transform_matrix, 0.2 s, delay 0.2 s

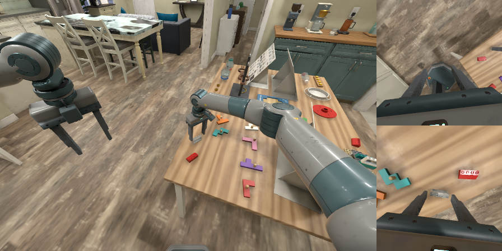R 714 -51 57, 0 0 -100, -55 83 0, 78. L 429 298 348, 0 0 -100, 64 -77 0, 78. Base. Head 0 45. Camera 138 2 715, 71 0 -71, 0 -100 0
right matrix: -0.832 -0.555 -0.003 0.714 -0.555 0.832 -0.001 -0.051 0.002 0.001 -1.000 0.057; gripper: 0.078
left matrix: 0.767 0.641 0.000 0.429 0.641 -0.767 0.001 0.298 0.001 -0.001 -1.000 0.348; gripper: 0.078
base: 0.000 0.000 0.000
head: 0.001 0.781

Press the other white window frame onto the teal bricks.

right matrix: -0.836 -0.549 -0.002 0.713 -0.549 0.836 0.000 -0.052 0.002 0.001 -1.000 0.021
left matrix: 0.767 0.641 0.000 0.429 0.641 -0.767 0.002 0.298 0.001 -0.002 -1.000 0.348
